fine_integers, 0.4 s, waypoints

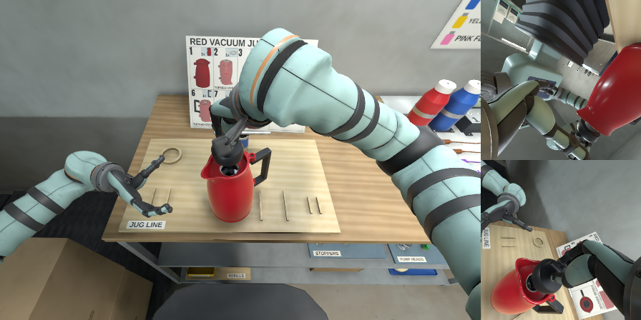R 380 27 1124, 2 1 -100, 82 57 3, 6, tips 12 30 104, 17 48 106, 2 48 105. L 345 153 1042, 29 -93 21, 95 30 3, 81, tips 13 22 96, 18 -101 97, 3 -101 98. Base. Head 0 48. Camera 109 2 1418, 61 0 -79, 0 -100 0
37977,2673,112360,14476,27712,380,573,1217,2976,10449,1728,4775,10585,230,4843,10509,34520,15321,104202,8671,11423,-10388,8060,1293,2241,9590,1770,-10106,9682,319,-10132,9781,0,0,0,7,8382

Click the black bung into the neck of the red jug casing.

37955,2625,112010,14412,27695,359,0,1567,6167,8757,1611,2415,9385,364,3754,9986,34494,15301,104202,8676,11427,-10389,8060,1199,2282,9597,1778,-10171,9638,314,-10119,9806,7,3,0,9,8379
